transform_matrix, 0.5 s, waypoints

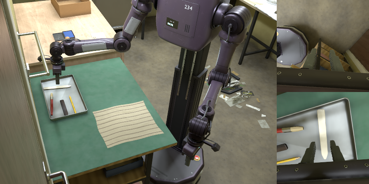R 392 -600 64, 7 -5 -100, -65 -76 0, 35. L 428 298 90, 0 0 -100, 100 0 0, 32. Base. Camera 1205 534 1086, -64 -44 -63, -60 80 5
right matrix: 0.758 -0.649 0.067 0.392 -0.647 -0.760 -0.055 -0.600 0.086 -0.002 -0.996 0.064; gripper: 0.035
left matrix: 0.005 1.000 0.005 0.428 1.000 -0.005 0.001 0.298 0.001 0.005 -1.000 0.090; gripper: 0.032
base: 0.000 0.000 0.000

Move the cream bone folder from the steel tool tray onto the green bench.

right matrix: 0.757 -0.649 0.067 0.391 -0.647 -0.760 -0.055 -0.602 0.086 -0.001 -0.996 0.014
left matrix: 0.005 1.000 0.005 0.428 1.000 -0.005 0.001 0.297 0.001 0.005 -1.000 0.090
